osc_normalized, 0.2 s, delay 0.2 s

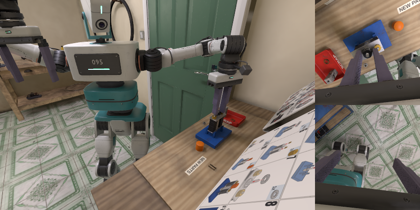R 304 -165 1158, 0 0 -100, 0 -100 0, 128. L 246 533 993, 0 0 -100, 41 -91 0, 27. Camera 784 307 1309, -88 -6 -48, -5 100 -2

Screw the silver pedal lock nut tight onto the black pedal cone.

[0.000, 0.000, 0.000, 0.000, 0.000, 0.000, -1.00, -0.022, -0.004, 0.112, 0.000, 0.000, 0.196, 0.65]
